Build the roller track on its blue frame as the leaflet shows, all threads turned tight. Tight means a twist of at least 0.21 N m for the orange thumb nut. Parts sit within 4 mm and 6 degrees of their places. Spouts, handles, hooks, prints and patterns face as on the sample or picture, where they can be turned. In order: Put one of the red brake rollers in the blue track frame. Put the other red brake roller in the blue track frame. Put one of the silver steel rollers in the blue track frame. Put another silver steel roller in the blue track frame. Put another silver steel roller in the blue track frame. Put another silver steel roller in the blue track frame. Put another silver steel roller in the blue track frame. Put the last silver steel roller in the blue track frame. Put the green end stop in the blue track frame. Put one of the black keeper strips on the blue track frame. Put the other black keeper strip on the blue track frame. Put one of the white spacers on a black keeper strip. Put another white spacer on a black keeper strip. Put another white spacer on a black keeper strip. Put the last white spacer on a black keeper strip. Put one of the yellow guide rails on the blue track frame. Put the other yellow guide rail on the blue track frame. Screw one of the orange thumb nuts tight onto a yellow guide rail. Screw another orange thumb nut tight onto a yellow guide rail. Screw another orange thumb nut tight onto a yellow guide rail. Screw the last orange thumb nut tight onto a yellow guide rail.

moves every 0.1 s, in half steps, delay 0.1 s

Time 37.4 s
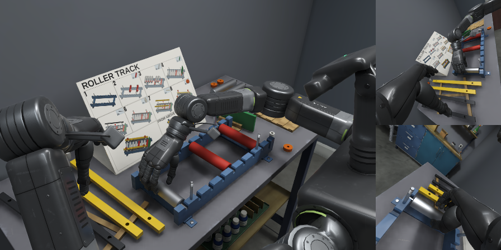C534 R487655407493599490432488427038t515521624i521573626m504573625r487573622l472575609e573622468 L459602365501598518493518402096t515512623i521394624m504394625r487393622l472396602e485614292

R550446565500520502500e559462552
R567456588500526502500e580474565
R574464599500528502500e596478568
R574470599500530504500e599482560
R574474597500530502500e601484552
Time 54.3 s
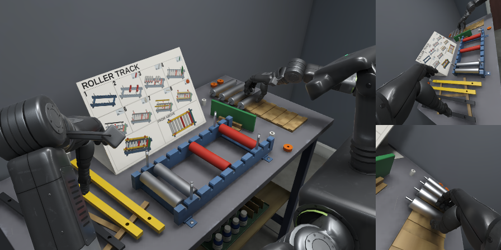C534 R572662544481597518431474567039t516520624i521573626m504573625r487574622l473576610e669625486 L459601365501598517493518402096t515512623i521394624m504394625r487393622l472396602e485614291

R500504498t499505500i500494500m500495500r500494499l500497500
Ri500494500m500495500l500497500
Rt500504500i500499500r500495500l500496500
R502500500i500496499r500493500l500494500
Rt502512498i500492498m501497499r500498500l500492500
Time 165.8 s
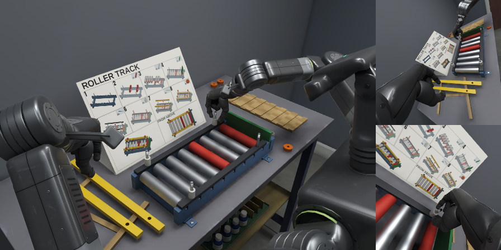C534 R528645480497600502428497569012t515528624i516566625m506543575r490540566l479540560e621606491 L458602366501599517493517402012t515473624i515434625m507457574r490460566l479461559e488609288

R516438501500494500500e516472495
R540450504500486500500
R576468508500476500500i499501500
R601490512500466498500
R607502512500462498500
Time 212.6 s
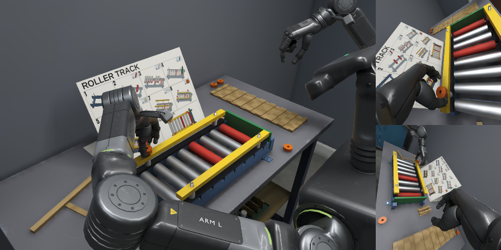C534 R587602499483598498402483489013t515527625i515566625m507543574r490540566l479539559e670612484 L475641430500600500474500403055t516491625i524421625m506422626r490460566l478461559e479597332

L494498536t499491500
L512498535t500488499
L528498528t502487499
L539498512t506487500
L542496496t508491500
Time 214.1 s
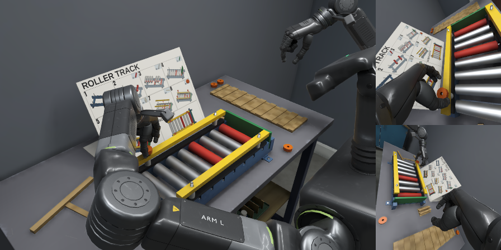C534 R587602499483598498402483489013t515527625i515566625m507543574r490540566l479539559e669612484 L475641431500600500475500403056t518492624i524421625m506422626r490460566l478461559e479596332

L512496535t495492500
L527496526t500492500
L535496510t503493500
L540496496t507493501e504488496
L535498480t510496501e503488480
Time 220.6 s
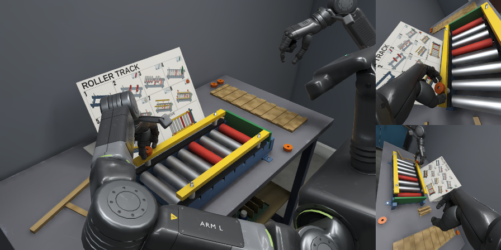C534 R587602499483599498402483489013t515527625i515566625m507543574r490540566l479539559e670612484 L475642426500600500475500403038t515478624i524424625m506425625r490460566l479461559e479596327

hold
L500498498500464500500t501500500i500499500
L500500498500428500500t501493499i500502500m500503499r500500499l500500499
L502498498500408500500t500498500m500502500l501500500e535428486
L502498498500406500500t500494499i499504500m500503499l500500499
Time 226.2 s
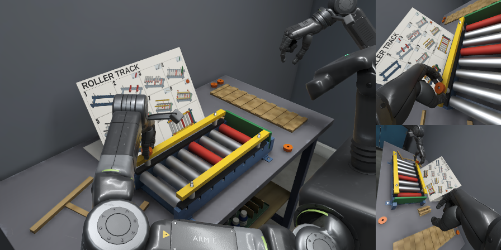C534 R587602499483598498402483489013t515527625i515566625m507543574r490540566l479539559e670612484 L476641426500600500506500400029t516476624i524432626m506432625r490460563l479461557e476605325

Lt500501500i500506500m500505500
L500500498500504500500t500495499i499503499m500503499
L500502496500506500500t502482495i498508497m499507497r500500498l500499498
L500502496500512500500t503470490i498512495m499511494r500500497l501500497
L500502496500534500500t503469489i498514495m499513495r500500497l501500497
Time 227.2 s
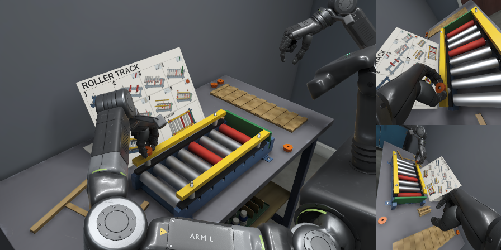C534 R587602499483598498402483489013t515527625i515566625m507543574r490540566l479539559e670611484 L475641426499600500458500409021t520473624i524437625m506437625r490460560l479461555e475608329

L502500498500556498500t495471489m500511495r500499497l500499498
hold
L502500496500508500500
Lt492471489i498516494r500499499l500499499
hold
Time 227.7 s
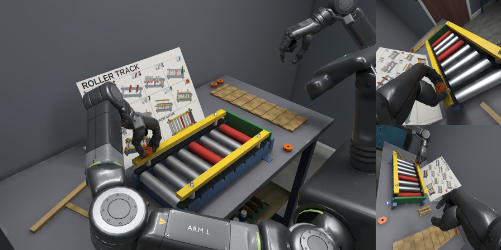C534 R587602499483598498402483489013t515527625i515566625m507543574r490540566l479539559e669612484 L475641426500600500432500427021t522473624i524436625m506437625r490459557l479460552e475611338

Lt491471488r499499499l500499499
L504500494 B502500500
L509500490t490471489r499499499l500499499 B504500500
L511500487 B507499500
L513500483e499494486 B509499500
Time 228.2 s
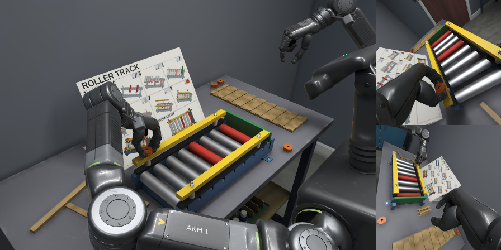C534 R586602500483598498402483489013t515527625i515566625m507543574r490540566l479539559e669612485 L475641426500600500432500427021t519473624i524437625m506437625r490458556l478458551e474611338

L517500481 B511499500
L519500479t490471488i497515495r500499500 B513499500
L519500475 B515499500
L521500475 B516499500
L521500475 B516499500
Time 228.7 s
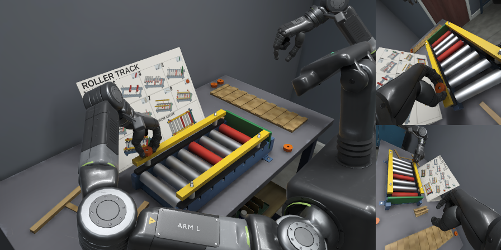C534 R582602505483598498402483489013t515527625i515566625m507543574r490540566l479539559e665612489 L475641426500600500432500427022t519473624i523436625m506437625r490457556l478458551e470611337

L522500473 B516499500
L522500473t489471489 B516499500
L521500475 B516499500
L519500475 B515499500
L517500477500502502500t488471488 B514499500
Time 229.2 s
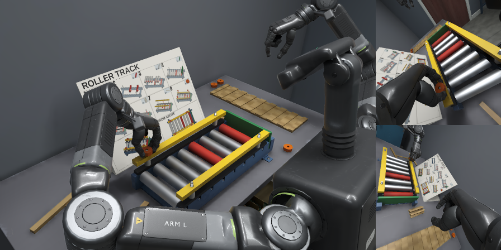C534 R576602511483598498402483489013t515527625i515566625m507543574r490540566l479539559e659612496 L475641426501600500432500427022t519473624i523436625m506436625r490457556l478458551e465612336

L515500479e503496480 B513499500
L515500481e503496482 B512499500
L511500487e503496488 B509499500
L507500488 B507499500
L504500492 B505499500
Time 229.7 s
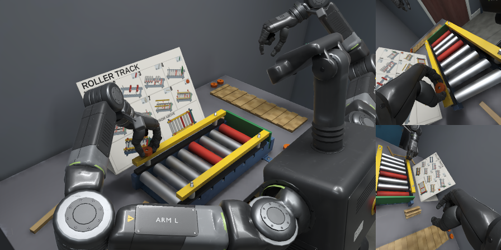C534 R572602515483599498402483489013t515527625i515566625m507543574r490540566l479539559e655612500 L476641426500600500432500427022t518473624i523436625m506436625r490457556l478458551e461611336

hold
hold
hold
hold
hold
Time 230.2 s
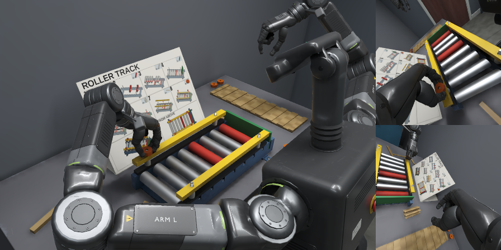C534 R572602516483598498402483489013t515527625i515566625m507543574r490540566l479539559e654612501 L476641426500600500432500427022t517473624i523437625m506436625r490457556l478458551e461611336

Ri500501500 L500498498500500500500
Rt500495501i500507502m499500505
Rt500483502i500520502m498506525
Rt500470501i506531501m497531545
Rt500467497i506527498m496556542
Rt500477496i506519496m499548524
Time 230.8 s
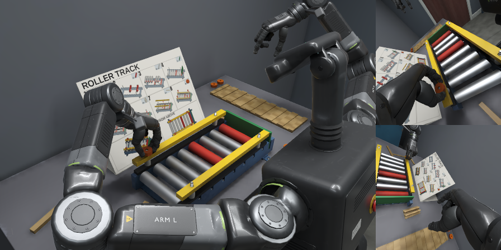C534 R572602516483598498402483489057t515505627i518593627m502559612r490540566l479539559e654612501 L476641425500600500433500426022t516473624i523437625m505436625r490457556l478458551e461611335

Ri504509498m503531505
Rm504515500
hold
hold
hold
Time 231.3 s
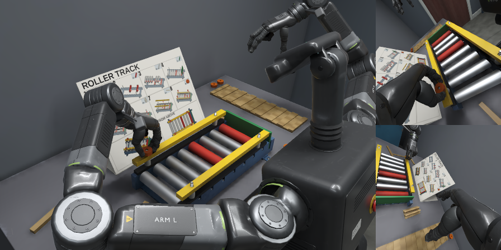C534 R572602516483598498402483489096t515488623i523606624m506606625r490540566l479539559e654612501 L476641425500600500433500426022t516473624i523437625m505436625r490457556l478458551e461611335

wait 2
R498504508500504500500t500506501i500496501m500498500 L500498500t491475491i499513496m501511496
R493514522500510500500t500513502i500489501m500493500 L500496500t495490497i500505498m500505498
R483530543500520498500t500517501i500485501m500488500 L500490500t500501500i500499500m499500500
R474542561500528498500t500514500i500487500m500488500 L500482498m499499500
R470550574500536498500t500511500i500488500m500488500 L497460488502498500500t499501500i499498500m500498500
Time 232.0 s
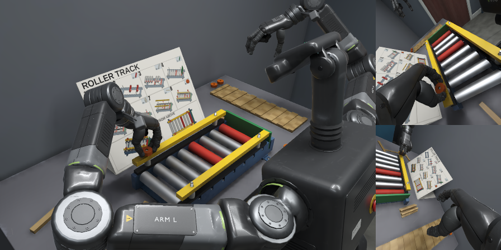C534 R570606522483599499401483498077t515503625i523592625m506597625r490540566l479539559e654613501 L476641426500600499433500426025t518475624i524435625m505435625r490457556l478458551e461611336

R469554578500540500500t500512500i500488500m500488500 L494440474502492500500t499501500i499498500m501498500
R471552576500542500500t500511500i500488500m500488500 L487430447504482498500t499504500i500495500m501495500r500501501l500501501
R470550572500542498500t500507500i500489500m500488500 L481430423506476496500t499505500i500493500m501494500r500500503
R470548570500542498500t500503500i500495500m500489500 L475434406508470496500i501494500r500501504l501502505e527502407
R470548566500542498500t500502500i500497500m500495500 L472440400508468496500m500497500r500503504l501501503e531508408
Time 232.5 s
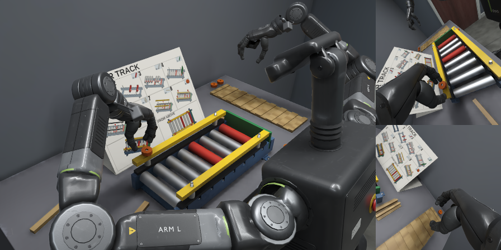C534 R562619541485599503406485530044t515517624i523574625m506578625r490540566l479539559e652615503 L473627415501600503442503419035t516479624i523429625m506429625r490458558l478459552e463609328

R472546568500544498500t500503500m500496500e477498509 L472446398508466496500r500502506l501501506e535514412
R472548568500544498500t500499500m500499500e471496510 L472448396508466496500t499500500e537520418
R472544568500544500500t500504499i500497499m500497499r500500499 L472448396508464496500l500501504e539522424
R472548566500542500500t500502500i500499500m500499500r500500501 L474450396506466496500r500500502l500500502e538522434
R472548568500542498500t500503500i500499500m500498500r499500500 L474452398506466496500
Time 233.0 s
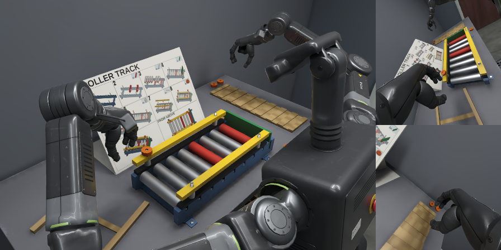C534 R556631558489599507422487562037t515520624i523571625m506572625r490540566l479539559e645615506 L466614391502599511468511406038t515480624i524427625m506427625r490460565l478461559e471613306

R472548570500542498500t500507499i500497500m500497499r500500498l500500498 L472452398506468496500
R470550570500544498500t500500501i500501500m500501500r500500499l500500501 L474454404506472496500
R472552572500544498500t500498500r500500501l500500501 L479460417504478498500
R470558574500544498500m500502501 L486470439502486500500
R469560578500542498500r500500501 L490482461502492500500
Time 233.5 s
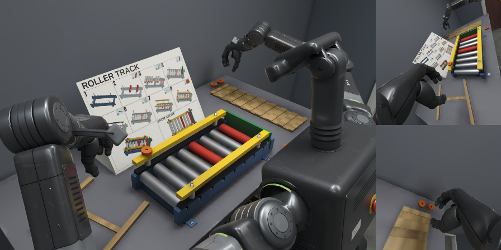C534 R549644575494599509448489585035t515522624i523572625m506572625r490540566l478539560e632616509 L459604369501599517491517402038t515480624i524427625m506427625r490460566l478461559e478618295

R469564576500538498500e408508505 L497490480
R474564569500534498500 L500494492500498500500
R481550549502524500500
R490534527
R497516512
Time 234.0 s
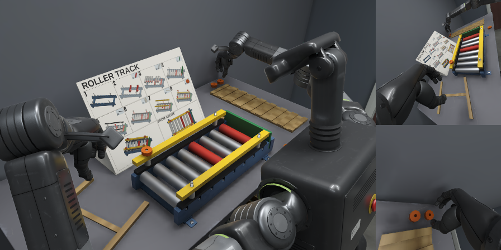C534 R542658591497599510472490596037t515521624i523573625m506572625r490540566l478539560e612618511 L458602366501598517494517402038t515480624i524427625m506427625r490460566l478461559e479619294

hold
R500498500500500500500
hold
R502500498
hold
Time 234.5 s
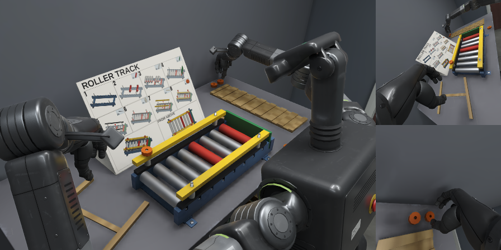C534 R542659592497599510473490596037t515521624i523573625m506572625r490540566l478539560e609619511 L458602366501598517493517402038t515480624i524427625m506427625r490460566l478461559e479619294

hold
L502498500
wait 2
R502506498 L502498500
R502514498500502500500
R502528498
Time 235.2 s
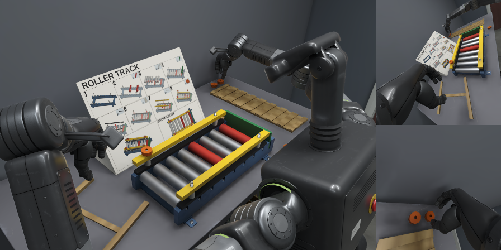C534 R542660592497599510473490596037t515521624i523573625m506572625r490540566l478539560e610620511 L458602366501598517493517402038t515480624i524427625m506427625r490460566l478461559e479619294

R500534498
R502532498
R502522498t500502500i500498500m500497500
R502512498t500504500i500496500m500495500
Ri500496500m500495500
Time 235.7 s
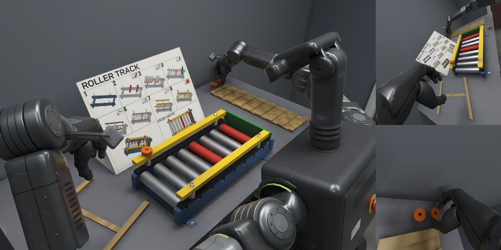C534 R542667592498599510474490596036t515521624i523572625m506572625r490540566l478539560e610623511 L458602366501598517493517402038t515480624i524427625m506427625r490460566l478461559e479619294

R502500500t500504500i500496500m500495500
R502500500t500503500i500496500m500495500
Rt500499500i500496500m500497500
Ri500501500m500499499
Rt500506499i500499500m500497499r500500499l501500499
R502500498t501513498i500496499m500495498r500500497l501500497
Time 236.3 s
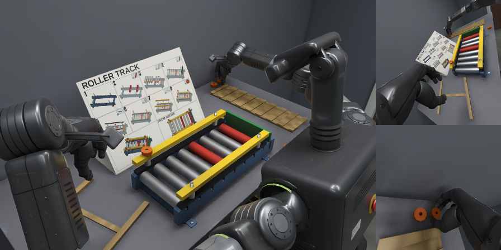C534 R542668592498599510474490596028t515523624i524566625m506565626r490540566l478539560e610623511 L458602366501598517493517402038t515480624i524427625m506427625r490460566l478461559e479619294

Rt501516496i499493498m500493497
R502496498t501513497r500500497l501500497
R502490500t501514496i499493498m500492497r500500497l501500497
R500474494t501514497r500500497
R499456484r500500497l500500498
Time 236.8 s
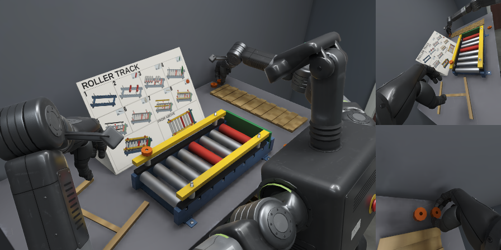C534 R542668591498599510474490596024t516526624i524566625m506565625r490540562l479539556e610623511 L458602366501598517493517402038t515480624i524427625m506427625r490460566l478461559e479619294

R496442460500498502500r500500497l500500498
R494442430500496502500e544470501
R492444405500494500500r500501498l500501498e552470499
R488450393500492500500e548474497
R489458389500492500500e536482498
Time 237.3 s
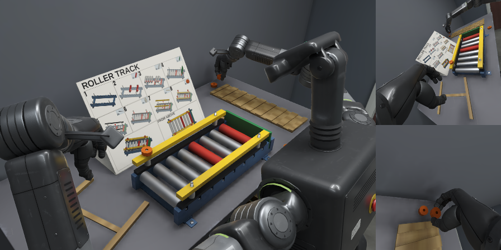C534 R541656580497599510472489595024t516526624i524566625m507565625r490540558l479540553e618617511 L458602366501598517493517402038t515480624i524427625m506427625r490460566l478461559e479618294

R487460387498492500500r500501499l500501499e530482496
R489464387498492500500e520484497
R487462389498490500500e514484497
R487466387498490500500m499492498r499501499l500501499e510484497
R487464387498490500500
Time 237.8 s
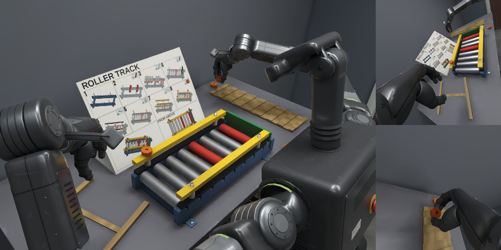C534 R537646551496599510464489593024t516526624i524566625m507565625r490541557l478541551e626612510 L458602366501598517493517402038t515480624i524427625m506427625r490460566l478461559e479618294

R489468385498490500500
R487468385498490500500
R487468385498490500500
R487470387498492498500e472470496
R487468387500492498500
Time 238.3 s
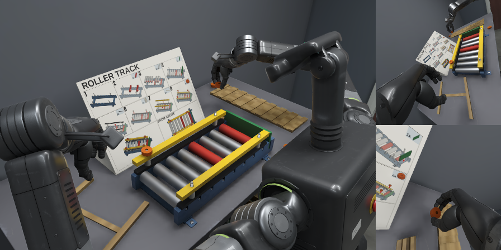C534 R533639523495599510457489590024t516526624i524566625m506565626r490542556l478542551e623608509 L458602366501598517493517402038t515480624i524427625m506427625r490460566l478461559e479618294

R487472387500492500500
R487470385500490500500
R489474385498492500500
R489478389498494500500e443462485
R490484397498494500500e447462483
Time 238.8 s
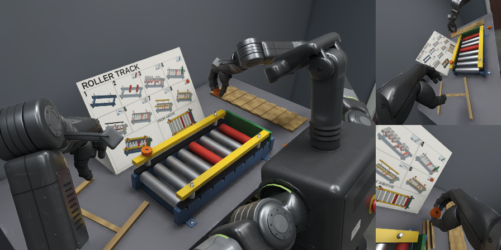C534 R530632496495599510452489587024t516526624i524566625m506565626r490542556l478542551e612600507 L458602366501598517493517402038t515480624i524427625m506427625r490460566l478461559e479619294

R493494419e455468483
R495502446e469478488
R500506472e484486493
hold
hold
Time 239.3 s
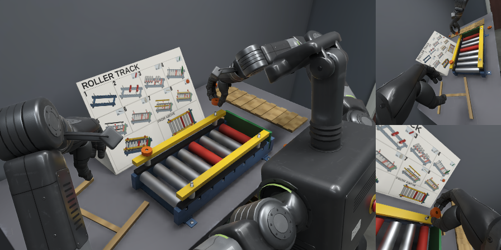C534 R528632481494599509450489586024t516526624i524566625m506565626r490542556l478542551e605595504 L458602366501598517493517402038t515480624i524427625m506427625r490460566l478461559e479618294

R502498500500498500500t500514496r500501499
hold
hold
hold
hold
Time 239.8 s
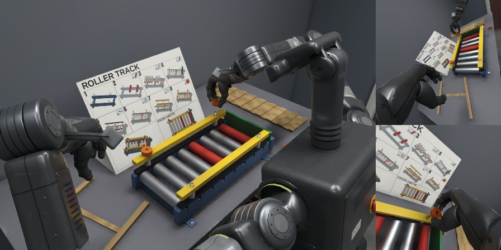C534 R528632481495599509449489585024t515526624i524566625m506565626r490543555l478542551e605595504 L458602366501598517493517402038t515480624i524427625m506427625r490460566l478461559e479618294

R504498502
hold
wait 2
R502504498500500498500
R500512494500500494500
R500520492502500492500e482492493
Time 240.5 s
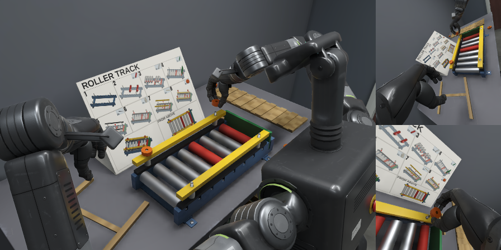C534 R528633481495599509449490585024t515526624i524566625m506565626r490543555l478542551e605595504 L458602366501598517493517402038t515480624i524427625m506427625r490460566l478461559e479618294

R500522492502500492500e484490493
R502518496e494488494
R502514500e504490498
R504510506
R504508506
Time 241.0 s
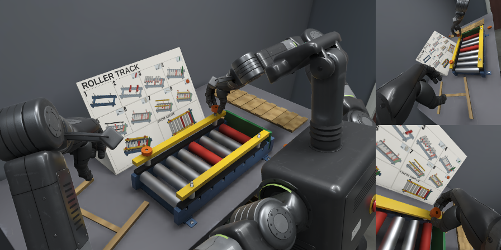C534 R528638480500599510449491585024t515526624i524566625m506565626r490543555l478542551e603593503 L458602366501598517493517402038t515480624i524427625m506427625r490460566l478461559e479618294

R504512502
R502516500
hold
R502512500
hold
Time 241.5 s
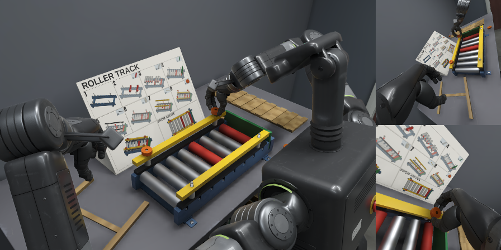C534 R527640480500599510448491585024t515526624i524565625m506564625r490543555l478542551e603594504 L458602366501598517493517402038t515480624i524427625m506427625r490460566l478461559e479618294

R504500502
hold
R504500502500510500500
R504500502500524500500e477486489
R502500502500536500500e467466476
R502500502500542500500e466456470
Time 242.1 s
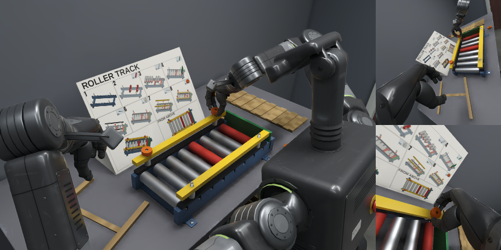C534 R528640480500600510454491588024t515526624i524565625m506564625r490543555l478542551e601593503 L458602366501598517493517402038t515480624i524427625m506427625r490460566l478461559e479618294

R504500502500534500500t500507499i499497500m500497499e474458470
R504498502500520500500t501500500i500501500m500499500
Rt501499500m500501500e497478486
R504496502t501499500i500502500m500502500
R499496510496500502500t500499500i500502500m500503500e512488497
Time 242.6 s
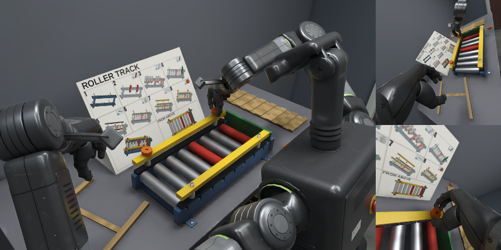C534 R528640480503600509474492596027t515524624i524566625m505565626r490543555l478542551e597586498 L458602366501598517493517402038t515480624i524427625m506427625r490460566l478461559e479618294

R495500524486500505500t500498500i500503500m500503500e525510514
R486502531482500505500t500492500i500509500m500511500r500499504l500499503e523518517
R476500527486500503500t500493499i500510500m500511500e504512508
R471500522t501498499r500498507l501498506e486506499
R471500524500500502500m501503500r500499504l501499503
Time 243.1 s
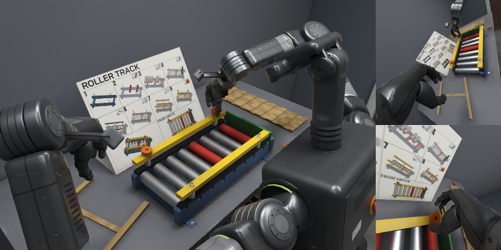C534 R525640484501600500474500597052t513508624i524575625m506575626r490542558l478541553e600586499 L458602366501598517493518402038t515480624i524427625m506427625r490460566l478461559e479618294

R484500533t503508500r500500502l501498503
R502498540t501510500r500500502l501499503
R520498537t499511500i499500500
R533498526t495510500r500500502l500500502
R542500508t491508500r500500502
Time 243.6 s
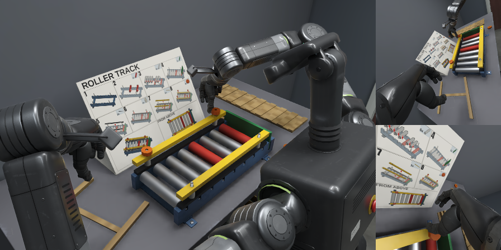C534 R522640491500600500474500597052t523511624i524578625m506578626r490541564l479539558e601588500 L458602366501598517494517402038t515480624i524427625m506427625r490460566l478461559e479618294

R543500490t489502500
R533500476t491497500
R518500465t494493500
R500500462t497491501
R486500465t500490501
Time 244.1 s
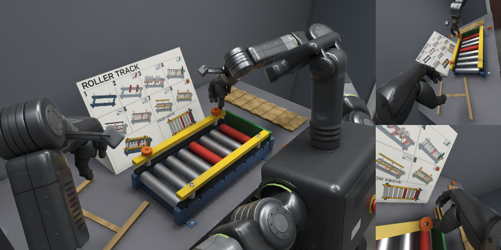C534 R529640489500600500475500597041t511523623i523578625m506578626r490541566l479539559e606588502 L458602366501598517493517402038t515480624i524427625m506427625r490460566l478461559e479619294

R473498474t503490501e465490488
R467498490t507492501e465490486
R466498506t510497501
R471498522t512503501
R484498533t510508501
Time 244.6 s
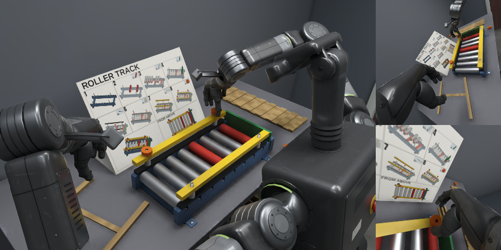C534 R524641485500600500474500597059t509504624i523578625m507578626r490541566l479539559e599586499 L458602365501598517493517402038t515480624i524427625m506427625r490460566l478461559e479619294

R502500538t506511500
R518500535t501512500
R533500526t497512500
R539500510t494508500
R543500492t492503500
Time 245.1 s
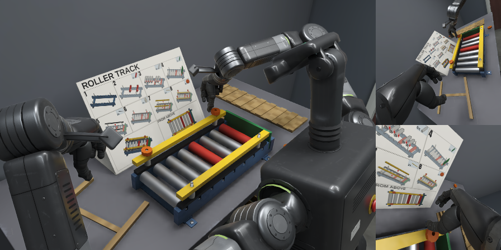C534 R523641492500600500475500597047t525516624i523578625m507578626r490541566l479539559e602589501 L458602366501598517493517402038t515480624i524427625m506427625r490460566l478461559e479618294

R533500476t490497500
R520500463t490492500
R502500460t493488501
R486500461t498486501e469488488
R474500472t502487501e465490488
